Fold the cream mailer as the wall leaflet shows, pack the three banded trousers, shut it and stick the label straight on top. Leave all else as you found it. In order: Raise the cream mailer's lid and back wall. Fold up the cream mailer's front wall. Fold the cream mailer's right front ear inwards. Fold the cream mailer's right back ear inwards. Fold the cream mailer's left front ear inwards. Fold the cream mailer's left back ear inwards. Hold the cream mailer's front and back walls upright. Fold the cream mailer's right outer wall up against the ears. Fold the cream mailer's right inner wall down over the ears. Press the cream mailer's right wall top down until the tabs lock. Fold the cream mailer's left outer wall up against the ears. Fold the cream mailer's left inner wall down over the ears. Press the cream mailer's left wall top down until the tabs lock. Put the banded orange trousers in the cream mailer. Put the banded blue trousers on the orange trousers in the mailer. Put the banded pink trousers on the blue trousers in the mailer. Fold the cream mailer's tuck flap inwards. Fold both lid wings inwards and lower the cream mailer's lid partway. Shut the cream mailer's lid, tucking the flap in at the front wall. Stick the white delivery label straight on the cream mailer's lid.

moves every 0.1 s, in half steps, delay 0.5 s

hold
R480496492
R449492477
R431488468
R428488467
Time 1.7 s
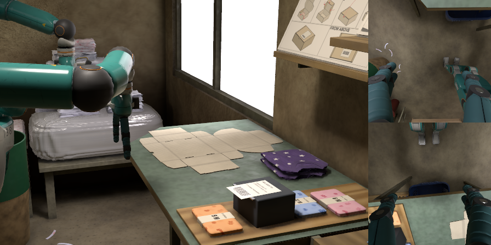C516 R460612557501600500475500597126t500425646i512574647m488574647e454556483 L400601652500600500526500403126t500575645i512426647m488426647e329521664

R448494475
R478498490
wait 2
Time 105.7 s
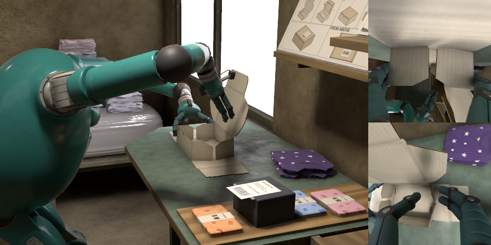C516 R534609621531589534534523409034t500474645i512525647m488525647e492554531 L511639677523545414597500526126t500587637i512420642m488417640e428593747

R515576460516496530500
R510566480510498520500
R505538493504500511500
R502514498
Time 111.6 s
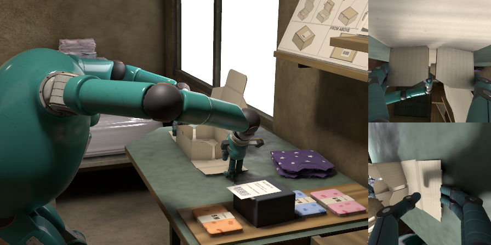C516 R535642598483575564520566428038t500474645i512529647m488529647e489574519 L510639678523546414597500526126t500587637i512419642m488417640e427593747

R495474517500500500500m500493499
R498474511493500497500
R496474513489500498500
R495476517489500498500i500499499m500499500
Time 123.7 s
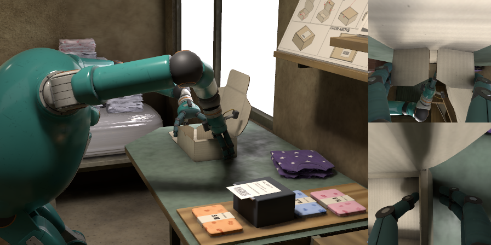C516 R536642632528594520533510406038t500472646i512527646m488527647e502558555 L511639677523546414597500526126t500590637i512422644m488421643e427593747

Rt500501500i500496500m500495500
Rt500500501i500496500m500495500
Ri500496500m500495500
Ri500496500m500495500
Rt500501499i500496500m500495500
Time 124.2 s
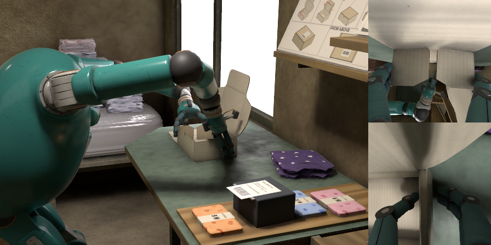C516 R536642632528594520533510406034t500471645i512522646m488522647e502558555 L511639677523546414597500526126t500590637i512422644m488421643e427593747

Ri500496500m500495500
Ri500496500m500495500
Rt500501500i500496500m500495500
Ri500496500m500497500
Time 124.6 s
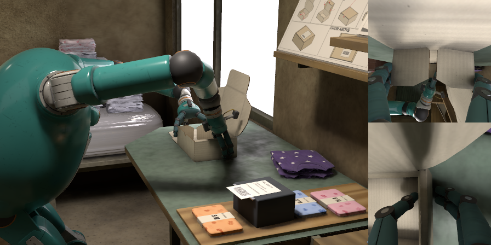C516 R536642632528594520533510406031t500469646i512518646m488516647e502558555 L511639677523546414597500526126t500590637i512422644m488421643e427593747

Ri500496500m500500499
Rt500501500i500496500m500500499
Ri500499500m500498499
Rt500515496i500491496m500488496
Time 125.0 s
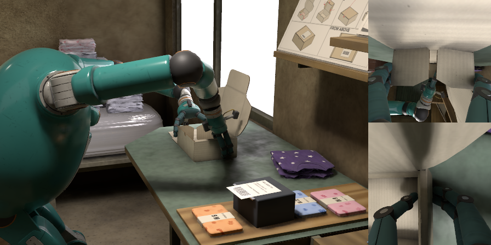C516 R536642632528594520533510406027t500469646i512513646m488512647e502558555 L511639677523546414597500526126t500590637i512422644m488421643e427593747

Rt500528490i500481490m500478490
Rt500536483i500474485m500473485
R499498504500500500500t500526487m500476486
Rt500522490i500477488m500475487
Rt500522490
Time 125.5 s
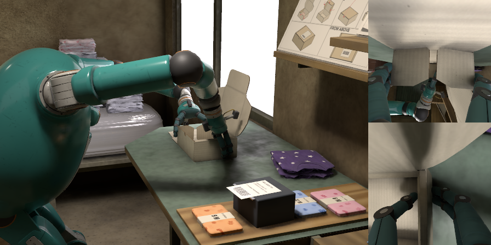C516 R536642632528594520533510406024t500470646i512510647m488510646e502558555 L511639677523546414597500526126t500590637i512422644m488421643e427593747

hold
hold
hold
Lt500489506i500508503m500510504
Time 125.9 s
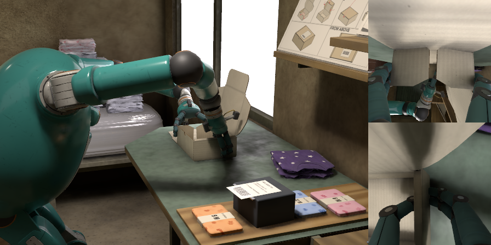C516 R536643632528594519532509406003t500483642i512503644m488503644e502559555 L510639677523546414597500526126t500590637i512422644m488421643e427593747

Lt500497502i500503501m500503501
Lt500501500i500499500m500499500
Lt500502498i500498499m500498499
Lt500503497i500497498m500497498
Rt500524488 Lt500503497i500496497m500497497
Lt500510491i500484489m500486490
Lt500510491i500480487m500477484
Lt500507493m500483489
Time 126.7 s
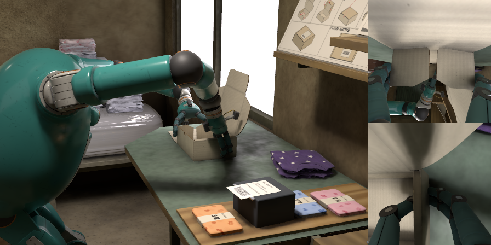C516 R536643632528594519532509406003t500482643i512502644m488502645e502559555 L510639677523546414597500526126t500592635i512419643m488418642e427593747

Lt500502498m500492495
L501500504t500498501i500499499m500501500
L500500533507494503500m500502501
L497500560513490504500t500496504i500504503m500505503
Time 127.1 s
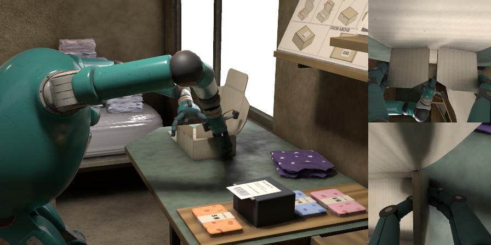C516 R536643632528594519533509406003t500482643i512502644m488502645e502558555 L511639677523546414597500525126t500600628i512406634m488405633e428593747

L483488560515492503500t500495504i500505503m500506503
L468478545515496505500t500492507i500510505m500506503
L463470530515500505500t500494505i500511507m500506504
L465466517513502504500t500492506m500508506
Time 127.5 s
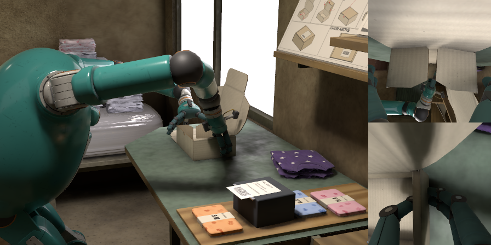C516 R536643632528594519533509406003t500482643i512502644m488502645e502558555 L511639680524547415596500527126t500601626i512399630m488401630e427592747

L469466506511502504500t500489509i500505504m500511508
L473464497513502506500t500489508i500509506
L476458490514502508500t500489508i500512508m500512507
L477456486514500508500t500491505i500513507
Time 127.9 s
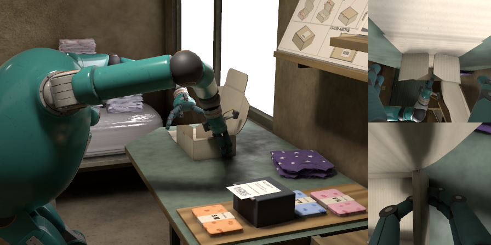C516 R536643632528594519533509406003t500482643i512502644m488502645e502558555 L504634691525558423595500531126t500594633i512410636m488408635e419583753

L479456484513500506500t500488504i500513505m500512504
L482460483513500506500t500497501i500502501m500502501
L489468484513502502500t500501500i500500501m500500501
L497476482511504496500t500496501i500507501m500506501
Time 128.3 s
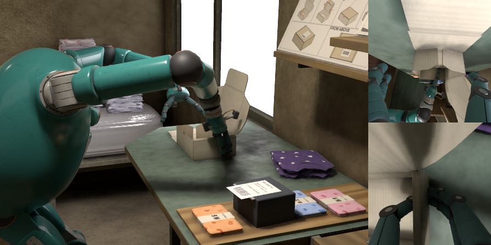C516 R536643632528594519533509406003t500482643i512502644m488502645e502558555 L499627690522566428595501530126t500583641i512418642m488419642e416574754

L502484479512510488500t500491501i500514501m500514501
L505488475514518477500t500489500
L508490470516528464500t500490499i500510499m500511499
L510492466516536456500t500492500i500510500m500511500
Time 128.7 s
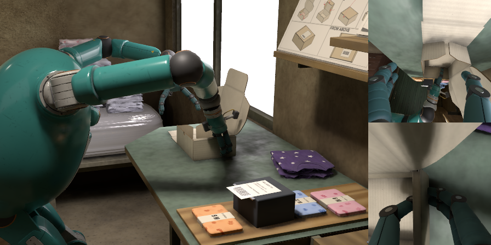C516 R536643632528594519533509406003t500482643i512502644m488502645e502558555 L495618687520573435595500530126t500576645i512425646m488425646e415567754

L509494462517542450500t500493500i500511500m500512500e509502496
L510494457516546446500t500494500i500512500m500512500e509502496
L514496455518548446500t500493500i500511500m500512500
L514496455519546450500t500492500i500511500m500512500
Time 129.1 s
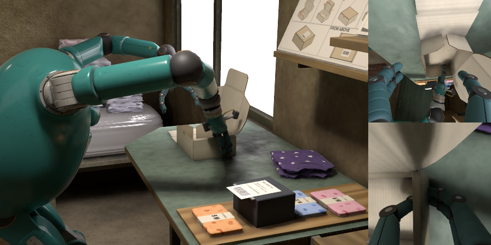C516 R536643632528594519533509406003t500482643i512502644m488502645e502558555 L496615682525576440597481516107t500564645i512440647m488440647e416565753

L514498457518540456500t500491500i500512500m500512500
L514500457519534460500t500491500i500512500m500512500
L512502459520530466500t500491500i500512500m500511500
L511504461521526470500t500491500i500512500
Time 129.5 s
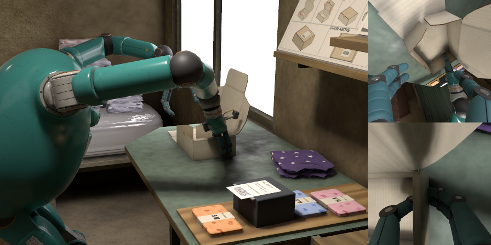C516 R536643632528594519533509406003t500482643i512502644m488502645e502559555 L499614673533572440581445479085t500556646i512454647m488454647e419566752

L512506465521524472500t500491500i500511500m500506500
L512508465523522473500t500488500i500508500m500508500
L513510463524522475500t500488500i500506500m500512500
L515512460524522475500t500488500i500509500m500512500
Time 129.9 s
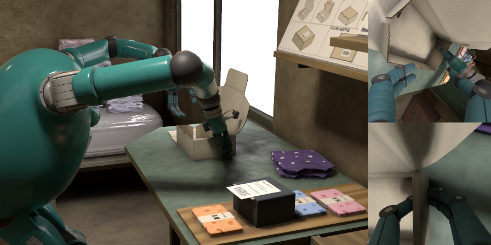C516 R536643632528594519533509406003t500482643i512502644m488502645e502559555 L502614663538570440552430451061t500545646i512467647m488468647e425568749

L518514456526520475500t500488500i500512500m500512500
L518518446524520477500t500494500i500506500m500506500e549496458
L524522424519514482500t500494500i500506500m500506500e562502441
L531526408512508488500t500494500i500506500m500506500e570514428
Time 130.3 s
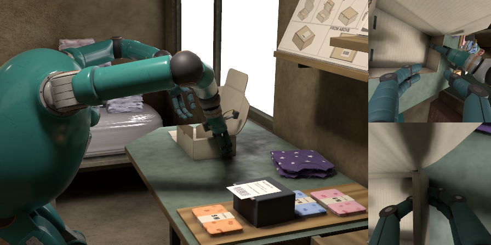C516 R536643632528594519533509406003t500482643i512502644m488502645e502559555 L505616655542572445526432431038t500532646i512478647m488477647e432568745

L528524413505504495500m500506500e560516429
L520520433t500494500i500507500m500506500e544514441
L512508465t500494500m500505500
L502504489t500494500
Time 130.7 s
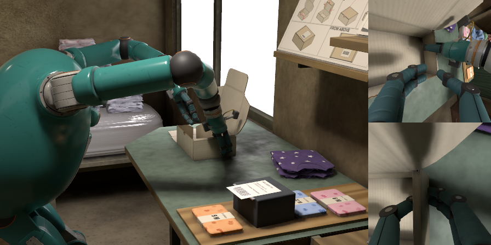C516 R536643632528594519533509406003t500482643i512502644m488502645e502559555 L509620643547574451504443418018t500522646i512487647m488488647e444568735

Lt500494499i500502499
Lt500494499
Lt500495500
Lt500496500
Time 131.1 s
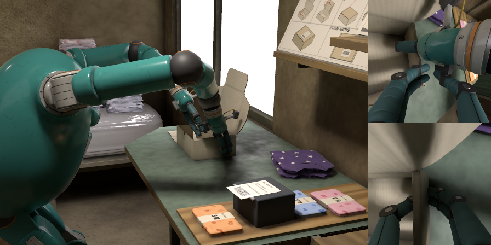C516 R536643632528594519533509406003t500482643i512502644m488502645e502558555 L514624628547574452501445417004t500515646i512494647m488494647e454571723

Lt500498499i500503499m500503498
L498498500t500494496i500506497m500506496
Lt500489494i500510495m500510495
Lt500493497i500506498m500505498
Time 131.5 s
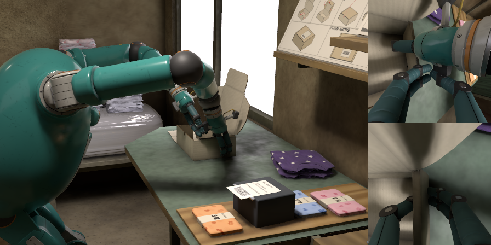C516 R536643632528594519533509406003t500482643i512502644m488502645e502559555 L514624628548574452502444417000t500508645i512496647m488496647e454571723

Lt500499500i500501500m500501500
hold
L504506499499500504500m500501500
L512516498496500511500t500499499
L515524501495500515500
L512526508497500515500
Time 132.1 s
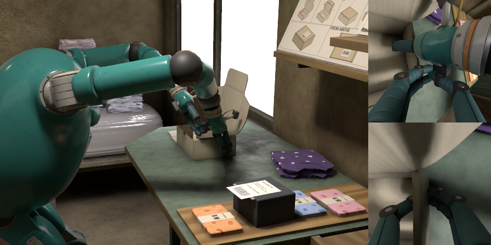C516 R536643632528594519533509406003t500482643i512502644m488502645e502559555 L514624628548574452502444417000t500506644i512498646m488498646e453571723

Rt500513495i500489494m500488494 L507524513498500511500
R500498500t500499500i500499500m500499500 L503530514499500504500
Rt500499500i500501500m500501500 L499536515
Rt500498500i500503500m500503500 L497542515t500497499m500493503
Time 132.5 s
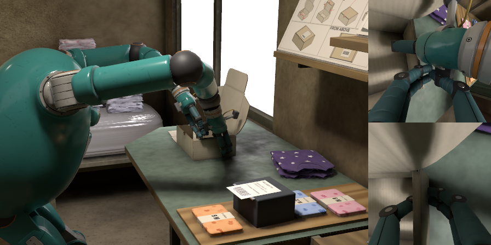C516 R536643632528594519533509406003t500482643i512502644m488502645e502559555 L516627628542576450506443418000t500507645i512498646m488498646e454573722

Rt500501499i500500499m500500499 L496542511i500499500
Rt500499499i500501499m500501499 L496544511
Rt500488501i500516501m500516500
Rt500483502i500522502m500523501 Lt500495498m500486506
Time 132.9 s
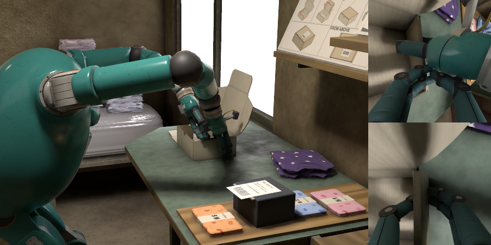C516 R536643632528594519533509406007t500479644i512503645m488503646e502559555 L517630630540576448508441419000t500510645i512499645m488507642e454575723

Rt500488502m500520501 L495540507i500495503
Rt500497501m500511501 Lt500495498m500485506
Rt500504500 L495540507t500495499m500484507
Rt500506500 L495544507t500496499
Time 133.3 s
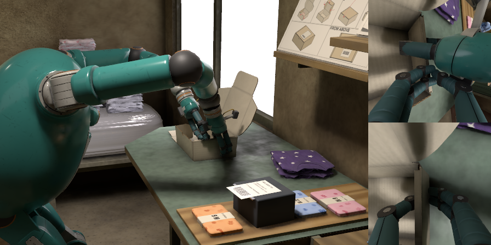C516 R535642632528594519533510406014t500476643i512507644m488507645e502559555 L517631631540575448507440420000t500512646i512504643m488511639e453576724

Rt500506500 L495548507
L495548507m500483508
L502500500500500500500t500490496i500496503m500486507
Lt500484493i500501501m500493505
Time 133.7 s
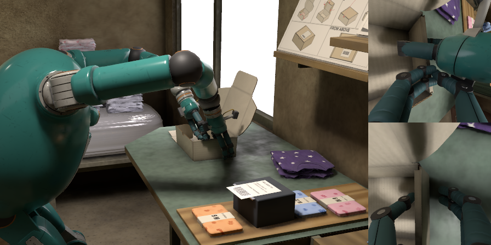C516 R535642632528594519533510406043t500466645i512526646m488526646e502559555 L517631631540575448507440420000t500512646i512505642m488511638e453576724

L504506499t500484493i500503499m500495504
Lt500485493m500497503
R500502500 Li500505498m500499503
L500506502m500500502
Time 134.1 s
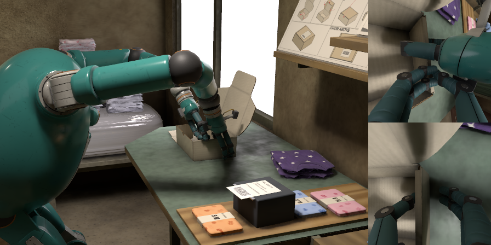C516 R536643632528594519533510406037t500472645i512526646m488527646e502559555 L517631631540575447507440421000t500510645i512503643m488508639e453577724

L500504502t500490496i500502499m500496504
L500502500t500495498i500499501m500493505
L500496498502500500500i500497501m500490505
L495474493506500499500t500493497m500491504
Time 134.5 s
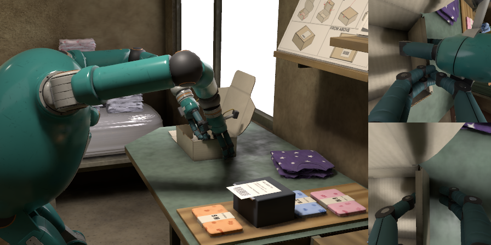C516 R536642632528594519533510406037t500472645i512526646m488527646e502559555 L517631631541574447507440421000t500509645i512503644m488509639e453577724

L490452488509500494500t500492497i500499500m500493504
L486448490508500490500t500492497i500501500m500495503
L483456509506500489500t500492496i500502499m500497503
L480466547t500491495i500503498m500498502e469470539
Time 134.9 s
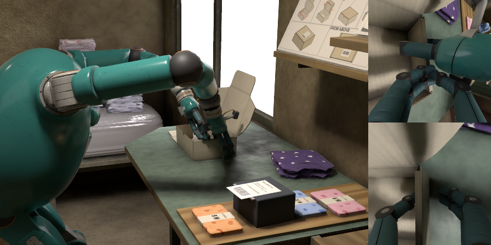C516 R536643632528594519533510406037t500472645i512526646m488527646e502559555 L517630631540575447507440420000t500509645i512502644m488508641e453576724

L477474580498500502500t500490495i500504498m500499502
L473480605497500507500t500495497i500501500m500495503
L470488618498502509500t500498498i500498501m500493504
L471494624496502509500t500501499i500495501m500489504
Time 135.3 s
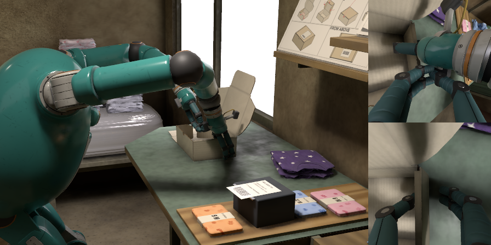C516 R536643632528594519533510406037t500472645i512526646m488527646e502559555 L514619631546575452503445417000t500507645i512501644m488505641e452569724

L475498625494502511500t500504500i500490502m500485505e414502563
L477500625494502513500t500514500i500481502m500475505e420498550
L479500624495500515500t500508501i500490502m500482505
L479504624493500518500t500512501i500487501m500484502
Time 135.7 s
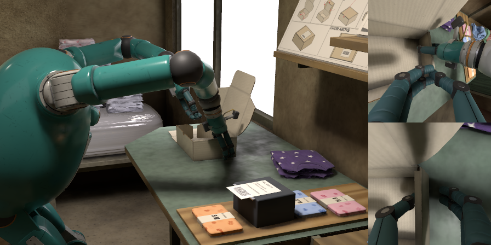C516 R536643632528594519533510406037t500472645i512526646m488527646e502558555 L508615652543576451505444418000t500507645i512500644m488505642e438566740

L483512623492502522500t500505500i500494500m500493500
L487522623492502524500t500508500i500491500m500491500
L490536618494500523500t500504500i500495500m500495500
L498554604495500517500t500504500i500495500m500495500
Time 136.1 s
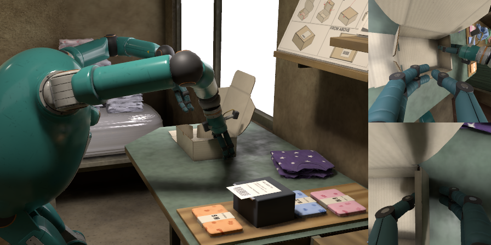C516 R536642632528594520533510406037t500472645i512526646m488527646e502558555 L503615679536577447511441420014t500517645i512486646m488486646e420566752

L502568583496500511500
L506572554t500501500m500499500e516528497
L507560527
L506532509502500500500
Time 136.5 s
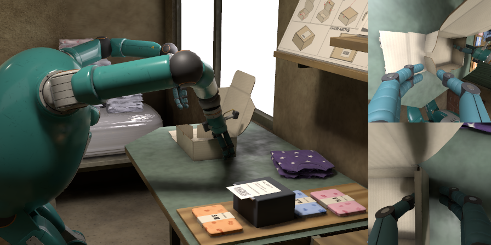C516 R536643632528594519533510406037t500472645i512526646m488527646e502558555 L499620706522579443521439424030t500525646i512478647m488477647e413570755

hold
hold
R487498515489504496500t500498500i500502500m500502500
R475494529478508492500t500495500i500505500m500505500 L500504498504500501500
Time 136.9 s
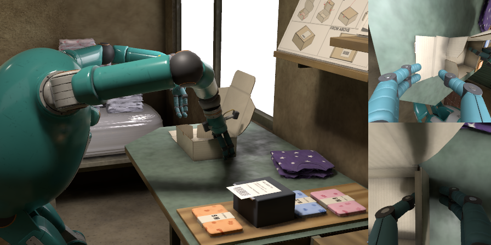C516 R536643632528594519533510406037t500472645i512526646m488527646e502559555 L500634719518579441524438425034t500526646i512475647m488475647e415577755

R469494539473510489500t500487500i500513500m500513500 L504520491524500510500
R472498534474510491500t500496500i500504500m500504500 L511534484546500516500
R482506522482506493500t500491500i500509500m500509500 L513534481545500514500
R492516510491502496500t500490500i500510500m500510500 L508530486536500509500
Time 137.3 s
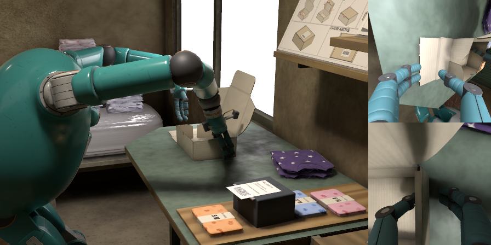C516 R535642633529594516532507405038t500472645i512527646m488527646e502558557 L500635719518579442524439425034t500526646i512475647m488475647e415577755

R494524503i500510500 L504528489528500509500
R498526500 L504524489522500506500
Rt500493501 L505516485513500504500
R499524496t500491501 L508506480
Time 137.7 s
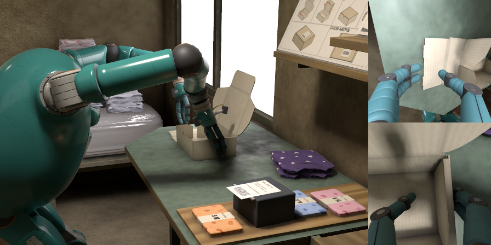C516 R529642640536593498525488404055t500463645i512535647m488535647e502556574 L501641717511592463527462412034t500526646i512475647m488475647e422574751

Rt500490502 L510504476496500499500
Rt500488502 L508504478489500498500
Rt500487502 L505504483478500494500
Rt500486501 L504504489466502490500m500504500
